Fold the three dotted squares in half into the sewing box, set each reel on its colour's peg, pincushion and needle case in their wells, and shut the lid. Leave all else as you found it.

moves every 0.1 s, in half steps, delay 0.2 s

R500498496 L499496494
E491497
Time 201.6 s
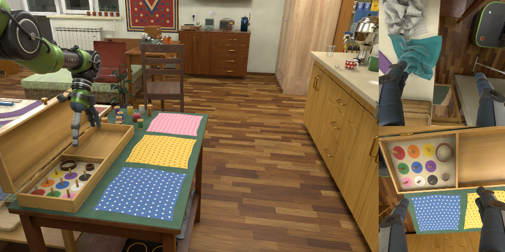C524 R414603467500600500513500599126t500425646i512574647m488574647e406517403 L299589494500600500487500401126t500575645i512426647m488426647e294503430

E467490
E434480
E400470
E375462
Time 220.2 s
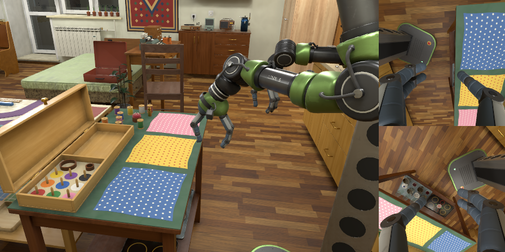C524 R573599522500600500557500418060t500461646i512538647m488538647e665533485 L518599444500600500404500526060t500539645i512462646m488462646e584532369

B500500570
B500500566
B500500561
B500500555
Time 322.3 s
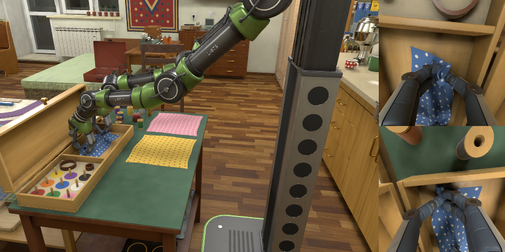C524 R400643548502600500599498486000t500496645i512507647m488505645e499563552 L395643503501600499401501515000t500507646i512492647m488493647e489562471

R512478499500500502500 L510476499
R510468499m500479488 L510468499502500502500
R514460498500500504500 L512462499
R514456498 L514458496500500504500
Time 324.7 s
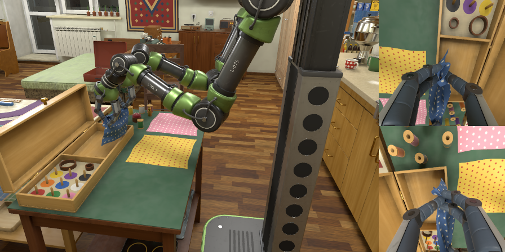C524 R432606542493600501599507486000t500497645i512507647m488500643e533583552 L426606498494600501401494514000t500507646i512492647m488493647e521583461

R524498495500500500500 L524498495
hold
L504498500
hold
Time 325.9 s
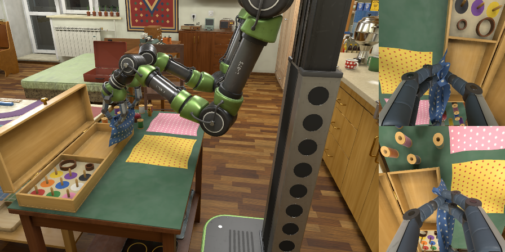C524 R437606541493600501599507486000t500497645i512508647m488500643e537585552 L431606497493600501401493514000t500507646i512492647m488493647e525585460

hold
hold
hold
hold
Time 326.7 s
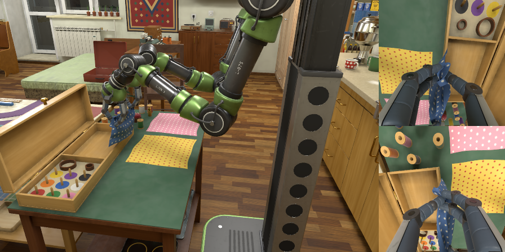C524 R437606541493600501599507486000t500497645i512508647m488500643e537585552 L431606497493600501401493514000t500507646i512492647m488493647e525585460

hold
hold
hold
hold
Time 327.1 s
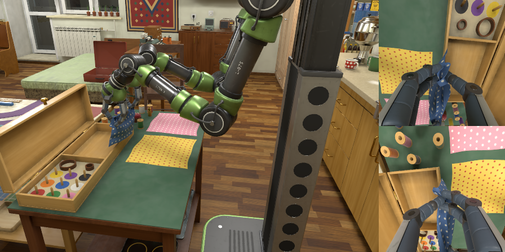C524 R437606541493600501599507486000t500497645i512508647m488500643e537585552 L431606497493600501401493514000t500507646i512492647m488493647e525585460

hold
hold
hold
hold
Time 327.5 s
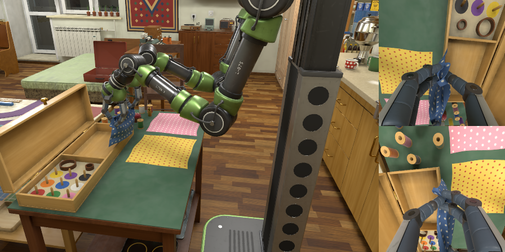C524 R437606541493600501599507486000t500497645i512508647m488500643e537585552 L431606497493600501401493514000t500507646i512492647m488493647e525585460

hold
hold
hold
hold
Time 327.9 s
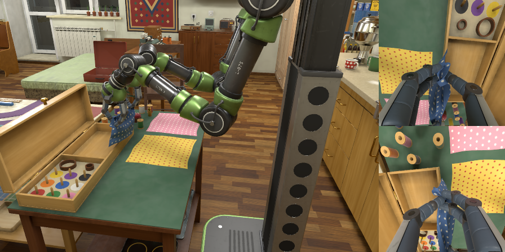C524 R437606541493600501599507486000t500497644i512508647m488500643e537585552 L431606497493600501401493514000t500507646i512492647m488493647e525585460

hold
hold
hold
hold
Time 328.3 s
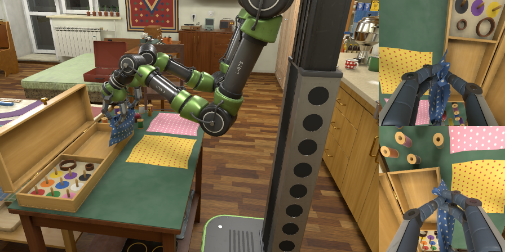C524 R437606541493600501599507486000t500497644i512508647m488500643e537585552 L431606497493600501401493514000t500507646i512492647m488493647e525585460

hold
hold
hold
R504500501 L504500498
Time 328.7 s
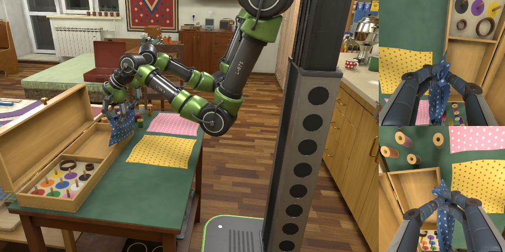C524 R437606541493600501599507486000t500497644i512508647m488500643e537585552 L431606497493600501401493514000t500507646i512492647m488493647e525585460

R506502503 L503502494
R509504505 L505504489
R511504505 L506506487
R511506505 L508506487
R511506505 L508506487
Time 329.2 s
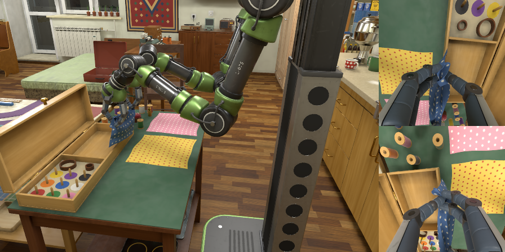C524 R438607541493600501599507486000t500497644i512508647m488500643e538585552 L431607496493600501401493514000t500507646i512492647m488493647e526585459

R511506505 L507504489
R509504505 L505504489
hold
hold
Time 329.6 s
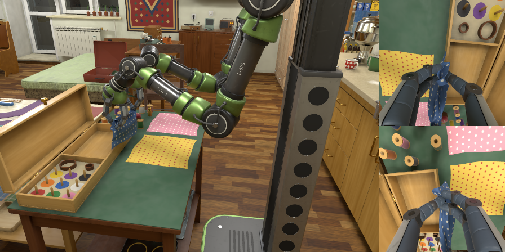C524 R439608542493600501599507486000t500497644i512508647m488500643e540586553 L432608494493600501401493515000t500507646i512492647m488493647e527585458

hold
hold
hold
hold
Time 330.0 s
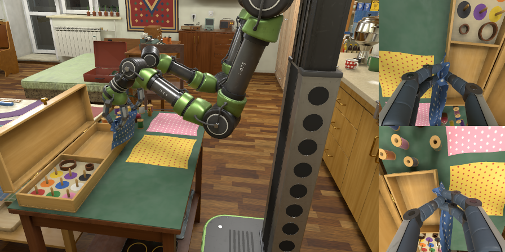C524 R440608542493600501599507486000t500497644i512508647m488500643e540586553 L432608493493600501401493515000t500507646i512492647m488493647e527586458

hold
hold
hold
hold
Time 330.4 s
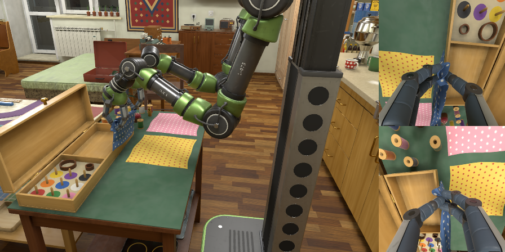C524 R440608542493600501599507486000t500498644i512508647m488500643e540586553 L432608493493600501401493514000t500507646i512492647m488493647e527586458

hold
hold
hold
hold
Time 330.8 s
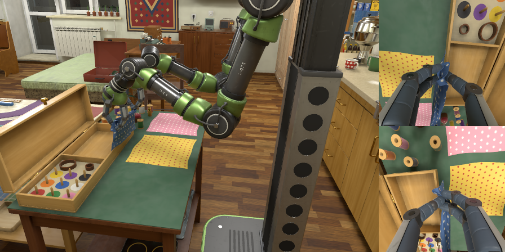C524 R440608542493600501599507486000t500498644i512508647m488500643e540586553 L432608493493600501401493514000t500507646i512492647m488493647e527586458

hold
hold
R502508500 L504508500
R504520500 L504520500
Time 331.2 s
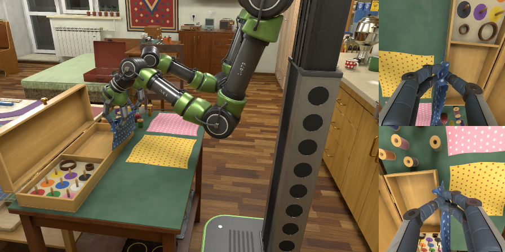C524 R440608542493600501599507486000t500498644i512508647m488500643e540586553 L432608493493600501401493514000t500507646i512492647m488493647e527586458

R504534500 L504534500
R504540500 L504542500
R504544500 L504544500
R502542500 L504542500
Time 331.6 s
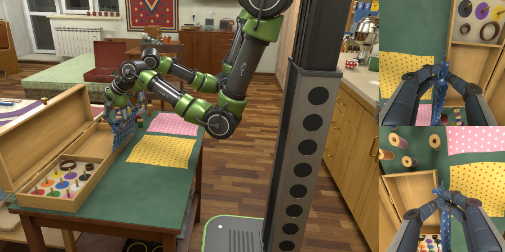C524 R440611542493600501599507486000t500498644i512508647m488500643e541586553 L432611493493600501401493514000t500507646i512492647m488493647e528586457

R498540500 L500540500
R494536503 L494536501
R486534504 L486534500
R480532504 L478532501
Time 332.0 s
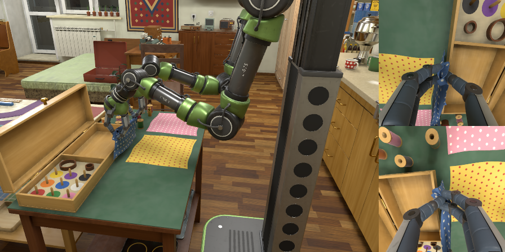C524 R440620542493600501599507486000t500498644i512508647m488500643e543587553 L433620493493600501401493515000t500507646i512492647m488493647e531586456

R474530503 L472530503
R470526504 L470526504
R464522504 L466522504
R462520505500500502500 L462520505
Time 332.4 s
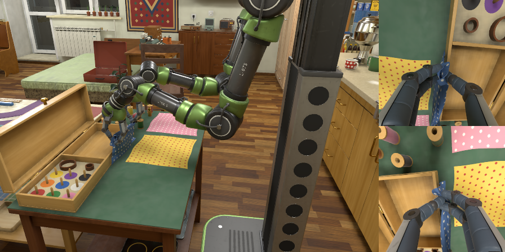C524 R437625543494600501599506486000t500498644i512508647m488500643e542586553 L429625493494600501401493514000t500507646i512492647m488493647e529586457

R456518505 L456518505500500502500
R452516506500500504500 L450516506500500504500
R447514509 L448514506
R447514509 L446514507
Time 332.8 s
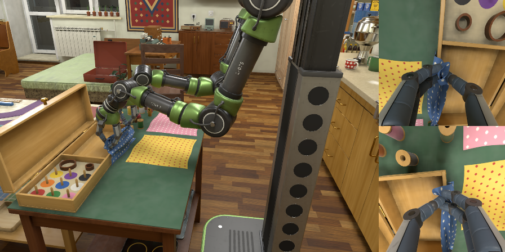C524 R430629544493600501599507486000t500498644i512508647m488500643e536585553 L423629494493600501401493514000t500507646i512492647m488493647e524584459

R445514509500500504500 L446514507500500504500
R446516507 L444514507
R446516507 L446516507
R446514507 L446516507
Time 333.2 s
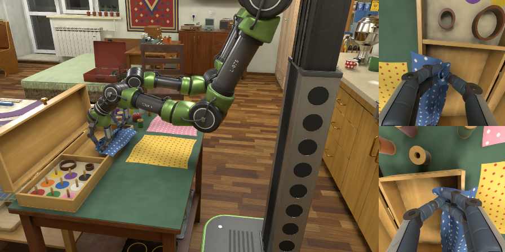C524 R419632545492600501599508486000t500498644i512508647m488500643e527581553 L412632496492600501401492514000t500507646i512492647m488493647e514581461

R449514508500500504500 L448516506500500504500
R453514508 L452514506
R459516507 L458514505
R462516505 L462516505
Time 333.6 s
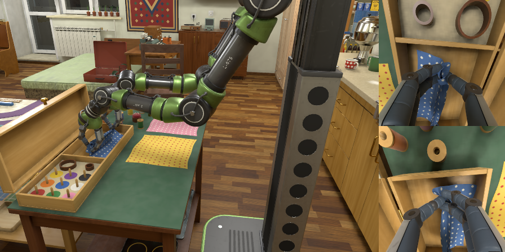C524 R410635546491600501599510486000t500498644i512508647m488500643e518577552 L403635497490600501402490515000t500507646i512492647m488493647e506576464

R466516504500500504500 L466516504500500504500
R470516504 L468516504
R476514503 L474514503
R480510502 L480510502
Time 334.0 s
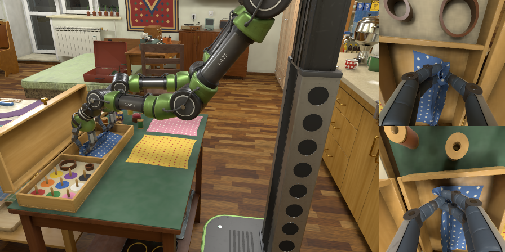C524 R403638547489599502598511486000t500498644i512508647m488500643e512573552 L396638498489599502402489514000t500507646i512492647m488493647e500572466

R490506501500500502500 L490506501500500502500
R496502500
hold
hold
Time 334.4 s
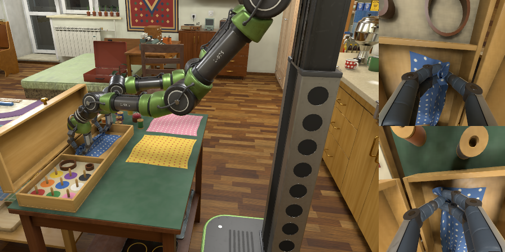C524 R400640548488599502598512486000t500498644i512508647m488500643e509571552 L393640498488599502402488514000t500507646i512492647m488493647e497570466

R502498500
hold
hold
Rt500523484i500479488m500489493 Lt500472482i500522488m500521488
R502496500t500504494i500494495m500504499 L502494500t500491492i500506495m500505495
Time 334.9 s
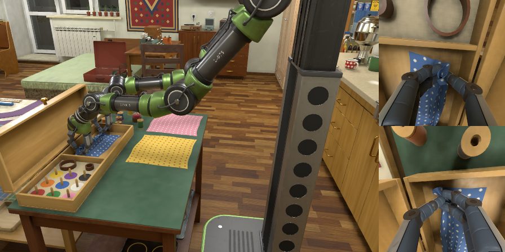C524 R400640548488599502598512486000t500498644i512508647m488500643e509571552 L393640498488599502402488514000t500507646i512492647m488493647e497570466

R502494500t500484500i500511499m500519503 Lt500511499i500489499m500488499
R502492502t500478502i500516500m500521503 L502494500t500518500i500485500m500483500
Rt500475503i500518501m500522504 L502494500t500521501i500482501m500481501
Rt500487502i500510501m500512502 Lt500512501i500490501m500489501
R502496500m500505501 Lt500504500i500496500m500496500
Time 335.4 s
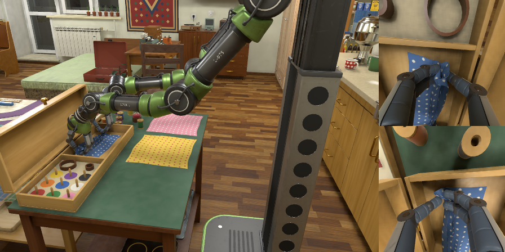C524 R400640548488599502598512486018t500483644i512518646m488516645e509571552 L392640498488599502402488514019t500518645i512482646m488482646e497570466

Rt500501500 L502496500t500499500m500501500
R502494498i500499500 Lt500495499i500504499m500504499
L502494500t500489497i500509498m500508498
R502490500 L502490500t500497500i500503500m500502500
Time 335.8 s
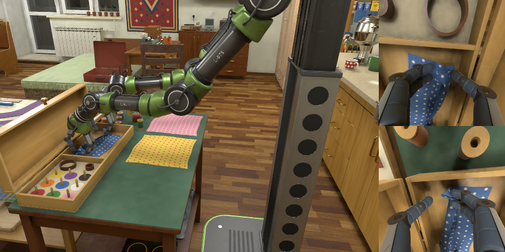C524 R400639548488599502598512486033t500474646i512525646m488524647e509571552 L392639498488599502402488514033t500526645i512475646m488475646e497570466

R502486500 L502486500t500503501i500497501m500498501
R502480500 L504480498i500495501
R504474500 L504474498
R504466500 L502466500
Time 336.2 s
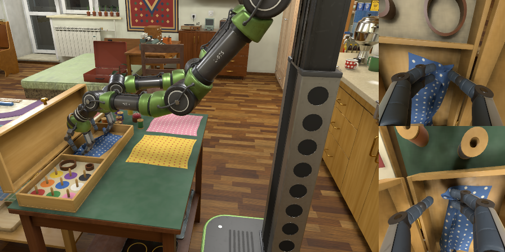C524 R400638548488599502598512486032t500475645i512524646m488524647e509571552 L392638498488599502402488514024t500521644i512480646m488479646e497570466

R502462500t500499500i500501500 L502464500t500502500i500499500m500498500
R504460501 L506460499i500499500
R510458501m500501500 L512458497i500499500
R521454503t500498500i500502500m500502500 L522454495t500502500i500497500m500498500
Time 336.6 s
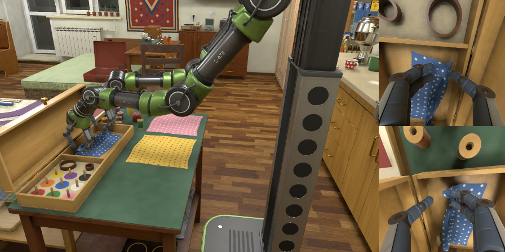C524 R400633548488599502598512486033t500475645i512524646m488524647e510572552 L392633498488599502402488514032t500525645i512476646m488476646e498571466

R531448504t500499500i500501500m500501500 L533448494i500498500
R537448505t500496500i500504500m500504500 L543448491t500504500i500496500m500496500
R541448505t500499500i500501500m500501500 L545448490t500501500i500499500m500499500
R539454505t500496500i500504500m500504500 L543454491t500503500i500497500m500496500
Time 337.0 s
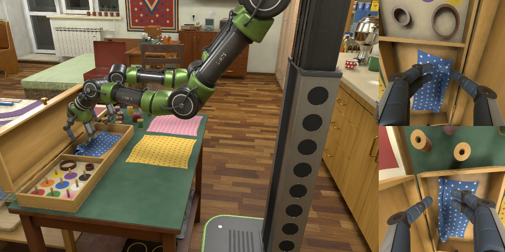C524 R402626548488599502598512486035t500473645i512526646m488525647e513574552 L395626498488599502402488514036t500527645i512474646m488474646e501573465

R533462504 L535460492
R523474503t500498500 L526472495m500498500
hold
R506494501
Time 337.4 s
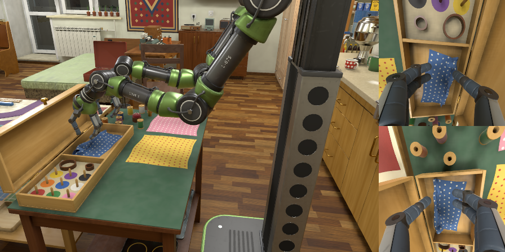C524 R408618549487599502598513486042t500470646i512529647m488529647e518577553 L402618496488599502402487514042t500530645i512471647m488471647e507577463

hold
hold
hold
R503508496500502498500t500499500i500501500m500501500 L502510502500500498500
R503520492499504494500t500498500i500502500m500502500 L500524504499500494500t500494499i500505499m500505499
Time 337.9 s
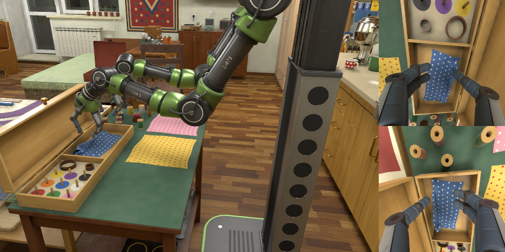C524 R410616549488599502598512486044t500469646i512530647m488530647e519577553 L404616496488599502402488514043t500531645i512471647m488470647e508578463

R504534485497508490500 L499542506499500490500t500497500i500503500m500503500
R506542483497510488500t500498500i500502500m500502500 L497552508499500488500t500496500i500505500m500505500
R508548481499512488500 L497560508499500488500t500497501i500504501m500504501
R508548481499510488500m500502500 L497562510499500488500t500496500i500504500m500504500
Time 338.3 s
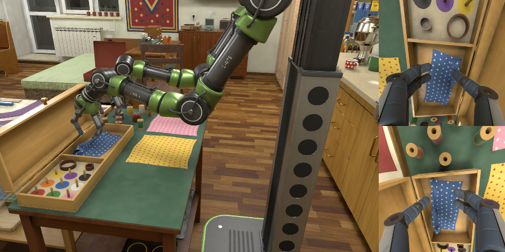C524 R410620548492600501598508483047t500468645i512531647m488531647e517576552 L404621497492600501401492515037t500527645i512473646m488473646e506576464

R506546483499510490500t500499500i500501500 L499560508499500490500t500496500i500505500m500505500
R506542485499508492500 L501556506499500492500i500502500m500502500
R505538489500506496500 L500548502t500491497i500507498m500507498
R505532491500504498500 L502544500t500498500i500502500m500503500
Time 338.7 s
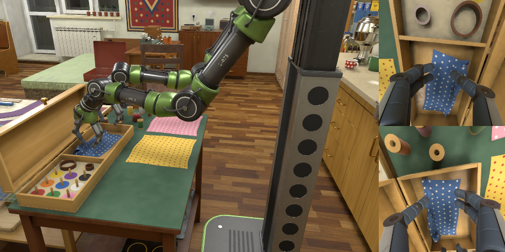C524 R411628545498600500597502477049t500467645i512532647m488533647e516575551 L403631498498600500401498515029t500524645i512477647m488477647e503574465

R505528495 L502538500500500500500t500493498i500507498m500507498
R504526498500502500500 L502534500t500485494i500513496m500513496
R504522498500502500500 L502528500t500498500i500502500m500502500
R502518498 L502522500t500506503i500495502m500495502
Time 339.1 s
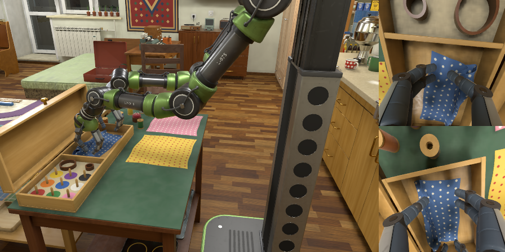C524 R412634543500600500597500474050t500466645i512533647m488533647e515575550 L403639498500600500401500515019t500519644i512482646m488482646e501573466

L502514500
hold
hold
hold
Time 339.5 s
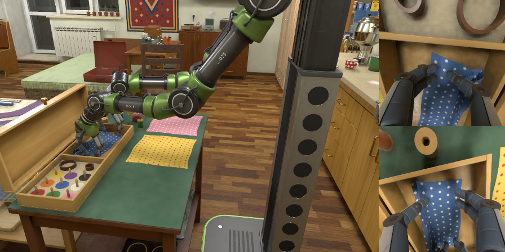C524 R412638543500600500596500474050t500466645i512533647m488533647e514574550 L403643498500600500401500515019t500519645i512482646m488482646e500572466

hold
hold
L504500500t500502500
Li500498500
Li500498501m500498501
Li500497501
L502500500m500497501
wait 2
L506500499i500497501m500497501
L510500499t500502501
L516500498m500497501
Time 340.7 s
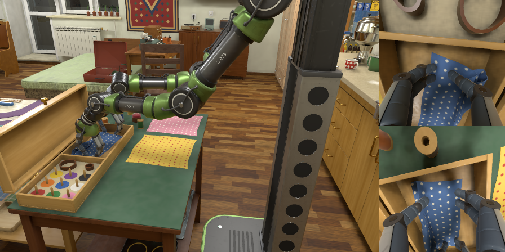C524 R412638543500600500596500474050t500466645i512533647m488533647e514574550 L403643498500600500401500515021t500520645i512481646m488482646e501572466

L518502498
L522502497m500497501
L522502497
L524502497
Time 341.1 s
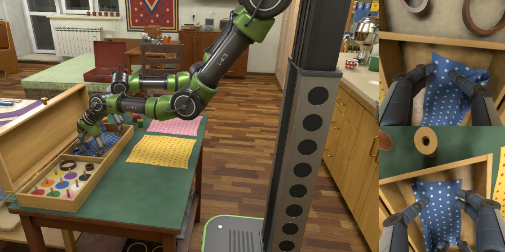C524 R412638543500600500596500474050t500466645i512533647m488533647e514574550 L405643498500600500401500515023t500521646i512481647m488481647e502574466

L524502497t500500501
L522502497t500499500
L520502498
L516502498
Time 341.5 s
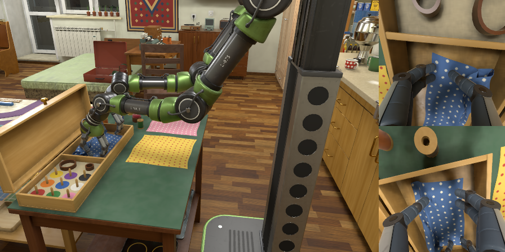C524 R412638543500600500596500474050t500466645i512533647m488533647e514574550 L409643498500600500401500515023t500521646i512480647m488481647e507576464

L512500499
L508494499m500497500
L504488500i500499500
L502480500m500498500
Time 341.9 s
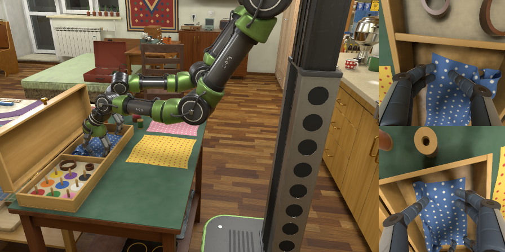C524 R412638543500600500596500474050t500466645i512533647m488533647e514574550 L410643497500600500401500515023t500520646i512480647m488480647e508577464

L500476500t500502500i500499500
L498480500
L496486500t500504500i500497500m500498500
L492492501t500505500i500496500m500496500
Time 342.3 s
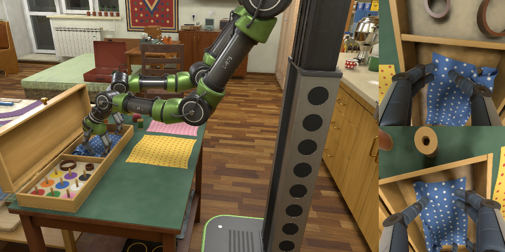C524 R412638543500600500596500474050t500466645i512533647m488533647e514574550 L410640497500600500401500515026t500521646i512479647m488478647e509578464

L490496501t500503500i500497500m500498500
L488496500t500507500i500493500m500493500
L490496499t500503500i500497500m500497500
L492496499t500508500i500492500m500492500
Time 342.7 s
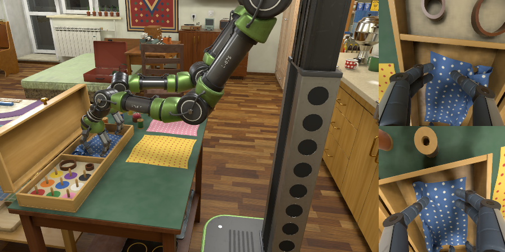C524 R412638543500600500596500474050t500466645i512533647m488533647e514574550 L409639497500600500401500515034t500526646i512475647m488475647e507577464

L494496499
hold
L498498500
hold
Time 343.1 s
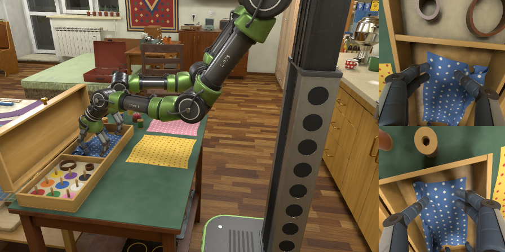C524 R412638543500600500596500474050t500466645i512533647m488533647e514574550 L407639497500600500401500515048t500533646i512468647m488468647e505576464

hold
hold
R504504500500498500500 L502502500
R506508501500496500500 L502506500
R508514501500494500500 L500512500
